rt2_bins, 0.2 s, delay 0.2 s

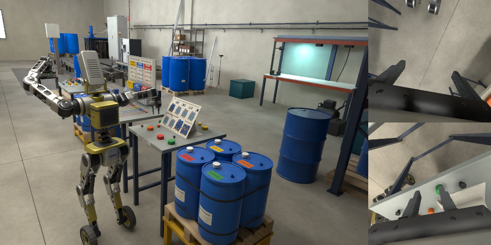R 204 -698 82, -23 11 -97, -40 -92 -1, 42. L 470 168 386, 0 0 -100, 0 100 0, 110. Base. Camera -1631 852 804, 65 -69 -32, -72 -69 4

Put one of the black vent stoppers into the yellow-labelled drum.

0 103 107 128 128 128 128 157 128 128 128 128 128 128 0 128 128 128
